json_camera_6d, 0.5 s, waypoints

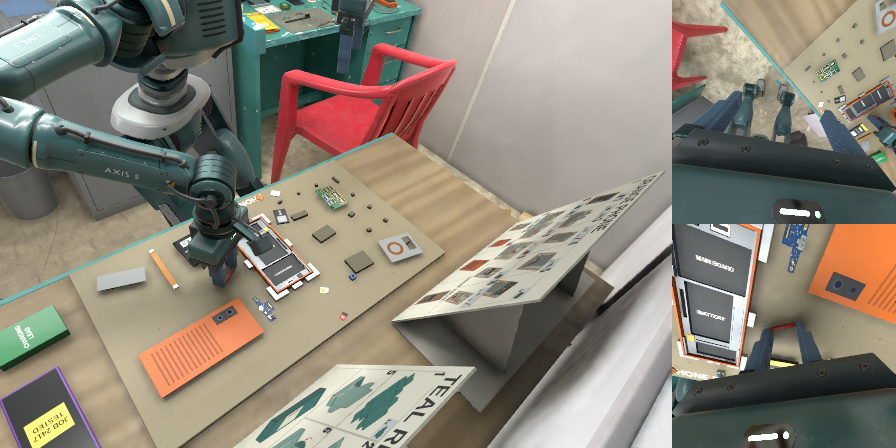R -196 83 709, -12 68 73, -31 67 -68, 33. L 28 -338 798, -12 68 72, -24 68 -69, 110. Base. Camera 614, 12 -68 -72
{"right": {"position": [-0.196, 0.083, 0.709], "rotation": [0.944, 0.305, -0.128, -0.309, 0.669, -0.676], "gripper": 0.033}, "left": {"position": [0.028, -0.338, 0.798], "rotation": [0.962, 0.259, -0.085, -0.244, 0.683, -0.689], "gripper": 0.110}, "base": [0.000, 0.000, 0.000]}

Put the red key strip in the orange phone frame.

{"right": {"position": [-0.191, 0.069, 0.698], "rotation": [0.954, 0.282, -0.105, -0.275, 0.679, -0.680], "gripper": 0.000}, "left": {"position": [0.028, -0.338, 0.798], "rotation": [0.962, 0.259, -0.085, -0.244, 0.683, -0.689], "gripper": 0.110}, "base": [0.000, 0.000, 0.000]}
